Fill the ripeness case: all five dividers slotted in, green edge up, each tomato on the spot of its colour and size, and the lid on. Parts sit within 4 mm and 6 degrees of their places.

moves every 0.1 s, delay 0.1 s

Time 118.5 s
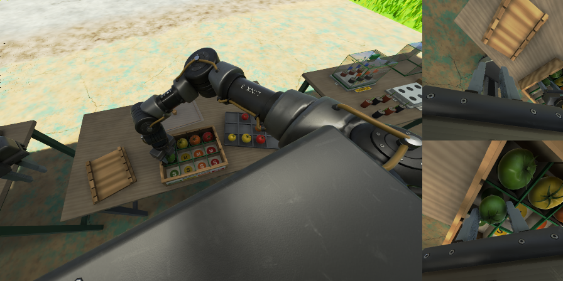C560 R448665320500600500549500587048e496564339 L370605281500600500564500577027e351517225 E472559

R501509500
R501503500500500500500
hold
hold
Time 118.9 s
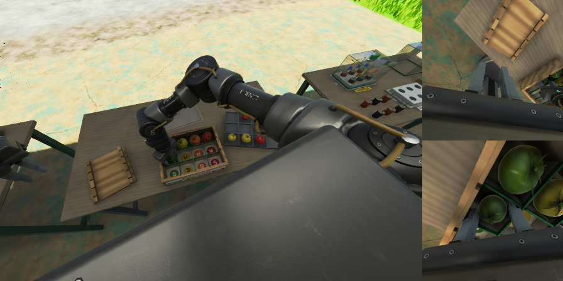C560 R448669320500600500549500587053e497567338 L370605281500600500564500577027e351517225 E472559

R499500500
hold
hold
hold
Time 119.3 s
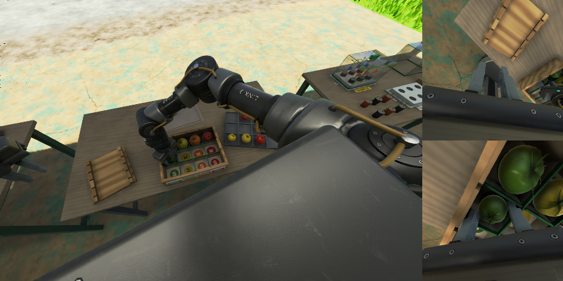C560 R448669320500600500549500587053e496567338 L370605281500600500564500577027e351517226 E472559

hold
R500493500
R500485500
R500473500
R502465500
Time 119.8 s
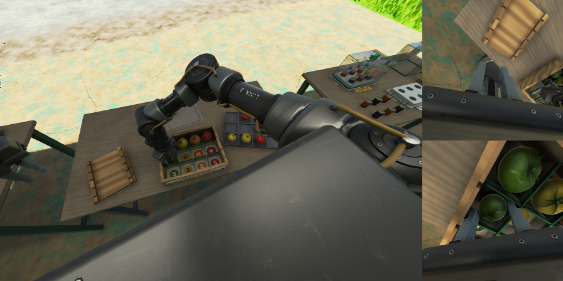C560 R448666320500600500549500587053e497564339 L370605281500600500564500577027e351517225 E472559

R512459504
R524459508500500500515
R539470513e533472524
R551484516e542481526
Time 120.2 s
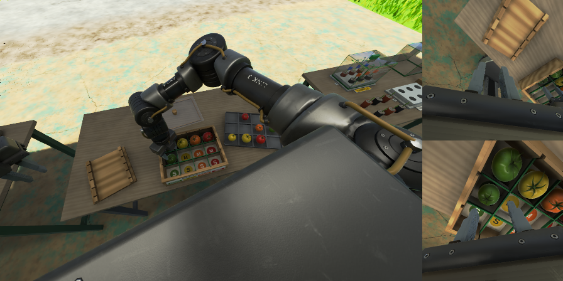C560 R454650322500600500549500587053e506552346 L370605281500600500564500577027e351517226 E472559

R558494519e550492527
R558498519e553496524
R558500519
R558500518
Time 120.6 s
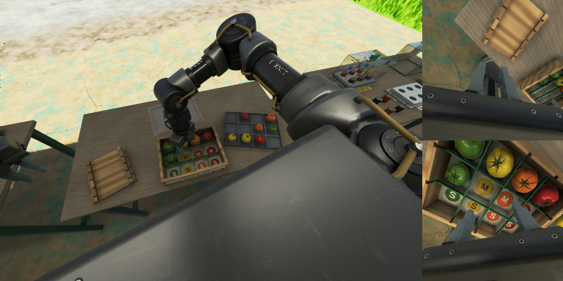C560 R474647328500600500549500587068e521549354 L370604281500600500564500577027e351517225 E472560

R557501517
R557500518
R557500518
R558500519e563496502
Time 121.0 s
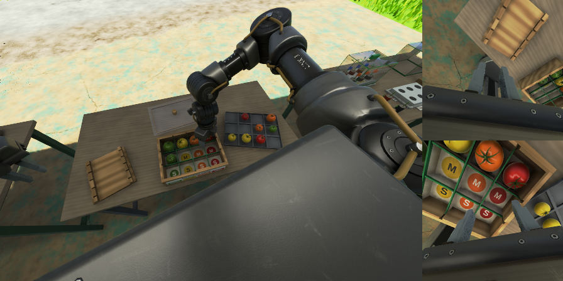C560 R497647335500600500549500587068e545549359 L370604281500600500564500577027e351517225 E472559

R557500519e562496498
R557500519e563496493
R558501518e563498489
R558502518
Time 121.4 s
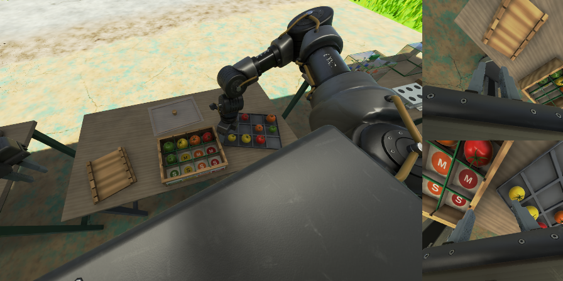C560 R523648343500600500549500587068e577548357 L370605281500600500564500577027e351518226 E472559

R555502518
R551505516
R538504512
R525503508
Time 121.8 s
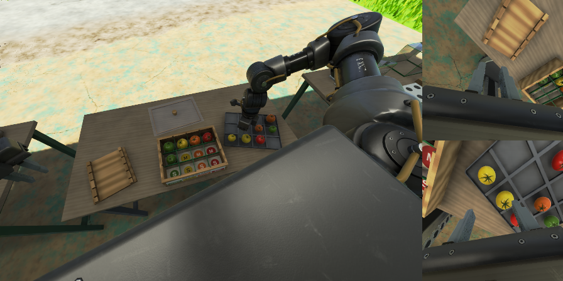C560 R543649349500600500549500587068e595549351 L369606281500600500564500577027e351518226 E472559

R512502504
R504501501
hold
hold
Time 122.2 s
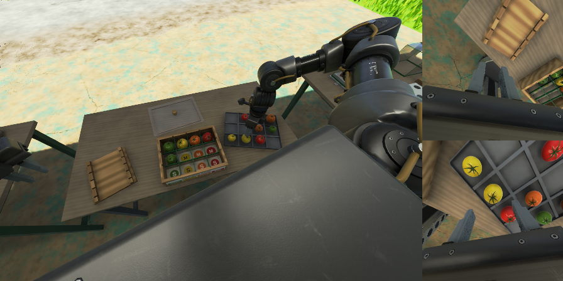C560 R550650351500600500549500587068e602550347 L370606281500600500564500577027e351518226 E472559

hold
R500508500
R500517500
R500527500
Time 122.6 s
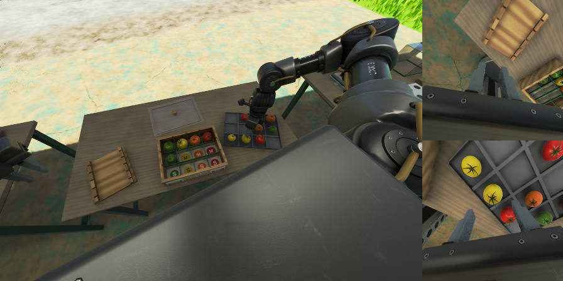C560 R549653351500600500549500587068e601551348 L370606281500600500564500577027e351518226 E472559

R501532501
R501534500
R500532500
R500526500
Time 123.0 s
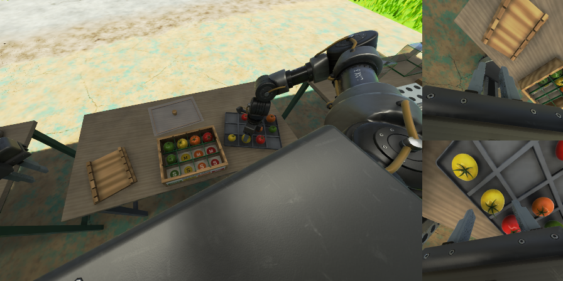C560 R550665351500600500549500587068e599557348 L370606281500600500564500577027e351518226 E472559

R500520500
R500511500
R500504500
hold
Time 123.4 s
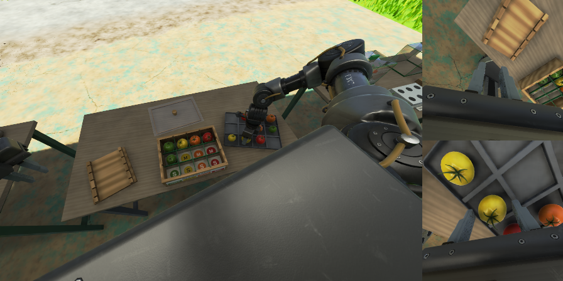C560 R550672351500600500549500587068e597562349 L370606281500600500564500577027e351518226 E472559

R500499499500500500478
hold
hold
R500500500
hold
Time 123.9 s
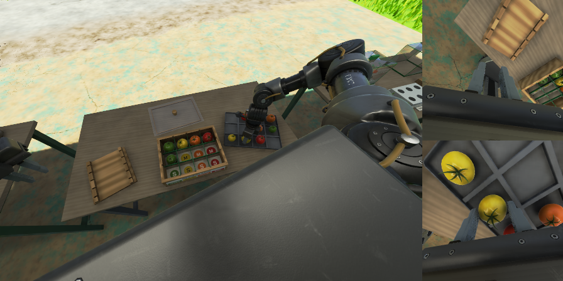C560 R550672351500600500549500587051e597562349 L370606281500600500564500577027e351518226 E472559

hold
hold
hold
R500495500
R500488500
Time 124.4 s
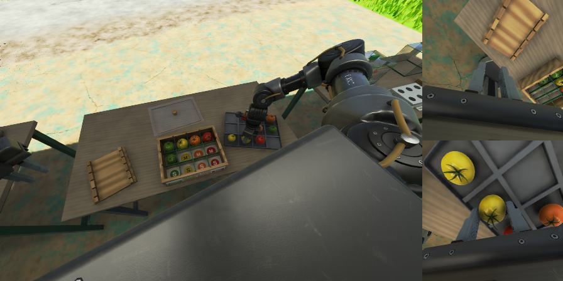C560 R550672351500600500549500587049e597562349 L370606281500600500564500577027e351518226 E472559

R500479500e504485500
R499471500
R494460498
R487453495
